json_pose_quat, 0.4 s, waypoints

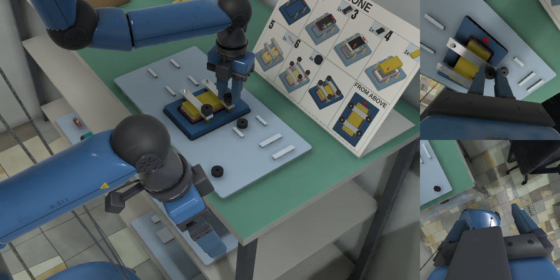R 369 -150 1025, 36 9 -93, 28 -96 2, 94. L 469 292 901, 0 0 -100, 84 -54 0, 24. Base. Camera 324 -647 1723, 8 69 -72, 100 -10 1
{"right": {"position": [0.369, -0.150, 1.025], "rotation": [0.018, -0.972, -0.138, -0.189], "gripper": 0.094}, "left": {"position": [0.469, 0.292, 0.901], "rotation": [0.001, -0.879, -0.477, 0.002], "gripper": 0.024}, "base": [0.000, 0.000, 0.000]}

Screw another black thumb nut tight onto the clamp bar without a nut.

{"right": {"position": [0.369, -0.149, 1.025]}, "left": {"position": [0.469, 0.293, 0.901], "rotation": [0.001, -0.971, -0.240, 0.002], "gripper": 0.039}}
